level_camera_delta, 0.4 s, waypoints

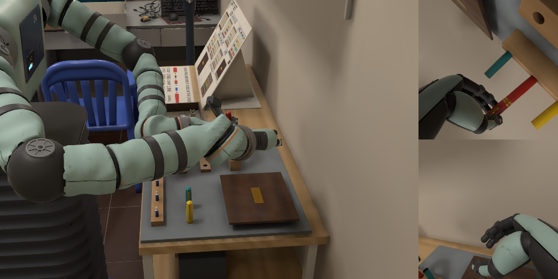R 97 482 863, -8 57 81, 100 1 9, 30, tips 12 18 105, 20 60 105, 6 60 106. L 49 542 1075, 57 4 82, -82 3 57, 9, tips 13 -28 105, 20 -49 106, 5 -49 105. Base. Camera 661, 0 48 88, 100 0 0

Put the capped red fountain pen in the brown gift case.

R500500500500500500501t500500500 L496460498499499501491t501486495i498509497m500507497
